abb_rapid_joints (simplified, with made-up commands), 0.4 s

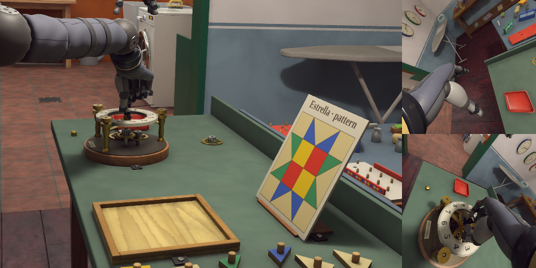R joints 18 75 -28 113 90 -47 -25, 464 -307 904, 6 7 -100, 67 73 9, 10, tips 18 29 106, 18 65 108, 6 43 74, -10 40 66, -22 40 59. L joints 84 6 -61 78 43 -98 57, 630 -25 1109, 0 0 -100, -100 0 0, 96, tips 15 12 123, 21 -106 124, 4 -106 125, -13 -107 122, -28 -104 102. Torso joints 695. Base. Camera -137 -1465 1230, 55 79 -28, 83 -56 5
T_ROB_R: MoveAbsJ [17.7,75.3,-28.0,113.3,89.7,-47.4,-24.7], v10, fine, tool0;
T_ROB_R: g_MoveTo 9.9;
T_ROB_R: Set_thumb [17.6,29.2,106.4];
T_ROB_R: Set_index [17.9,64.6,108.0];
T_ROB_R: Set_middle [6.4,43.4,73.9];
T_ROB_R: Set_ring [-9.8,40.1,66.1];
T_ROB_R: Set_little [-21.6,39.5,59.2];
T_ROB_L: MoveAbsJ [84.4,5.9,-61.2,77.5,43.3,-98.2,56.9], v10, fine, tool0;
T_ROB_L: g_MoveTo 96.0;
T_ROB_L: Set_thumb [15.1,12.0,123.1];
T_ROB_L: Set_index [21.1,-105.7,124.2];
T_ROB_L: Set_middle [4.0,-106.2,125.3];
T_ROB_L: Set_ring [-12.5,-106.9,121.5];
T_ROB_L: Set_little [-28.1,-104.4,102.2];
Set_torso [694.9];
Set_base [0.0,0.0,0.0];

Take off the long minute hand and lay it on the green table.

T_ROB_R: g_MoveTo 3.3;
T_ROB_R: Set_thumb [17.7,33.1,106.4];
T_ROB_R: Set_index [18.9,57.0,108.1];
T_ROB_R: Set_middle [6.4,43.8,73.3];
T_ROB_R: Set_ring [-9.9,40.1,65.9];
T_ROB_R: Set_little [-21.4,39.5,58.9];
